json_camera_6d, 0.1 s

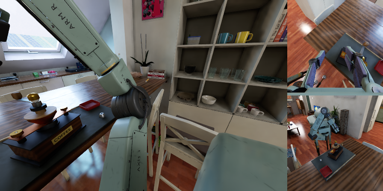R -350 -35 174, -55 81 23, -22 -40 89, 60. Base. Head -47 24. Camera 343, 0 -91 -41
{"arm": {"position": [-0.350, -0.035, 0.174], "rotation": [-0.809, -0.436, -0.394, -0.216, -0.402, 0.890], "gripper": 0.060}, "base": [0.000, 0.000, 0.000], "head": [-0.826, 0.423]}

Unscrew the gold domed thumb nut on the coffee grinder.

{"arm": {"position": [-0.350, -0.035, 0.173], "rotation": [-0.809, -0.435, -0.394, -0.216, -0.404, 0.889], "gripper": 0.060}, "base": [0.010, -0.003, -0.097], "head": [-0.826, 0.423]}
